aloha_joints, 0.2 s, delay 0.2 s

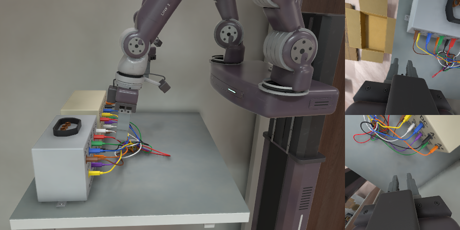R joints 23 16 20 117 5 27 -73, 362 -307 235, 3 3 -100, 72 -70 0, 25. L joints -2 25 28 92 2 26 -9, 491 168 209, 14 -2 -99, -16 -99 0, 25. Torso joints 860. Base. Camera 561 895 524, -25 -91 -34, -97 25 4
[-0.038, 0.437, 0.493, 1.607, 0.038, 0.460, -0.156, 0.26, 0.400, 0.276, 0.352, 2.039, 0.085, 0.463, -1.275, 0.26, 0.860, 0.000, 0.000, 0.000]

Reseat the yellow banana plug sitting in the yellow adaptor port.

done
